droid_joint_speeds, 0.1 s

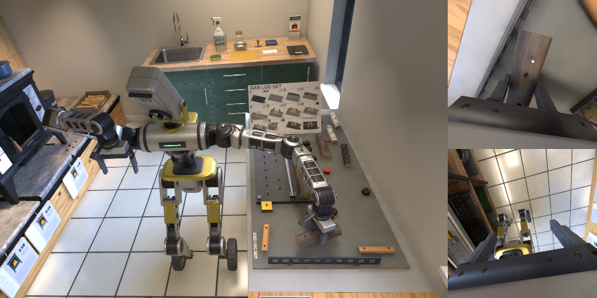R joints 148 43 -107 113 -43 97 -113, 303 -157 338, 0 0 -100, 0 -100 0, 110. L joints 78 76 -77 66 86 -91 -80, 422 573 85, 0 0 -100, -94 -34 0, 49. Torso joints 373. Base. Camera 1131 343 1037, -80 -10 -60, -5 99 -9

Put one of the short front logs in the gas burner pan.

[0.00, 0.00, 0.00, 0.00, 0.00, 0.00, 0.00, 0.00, -0.05, 0.00, 0.07, 0.38, -0.01, -0.05, 1.57, 0.65, 0.000, 0.000, 0.000, 0.00]
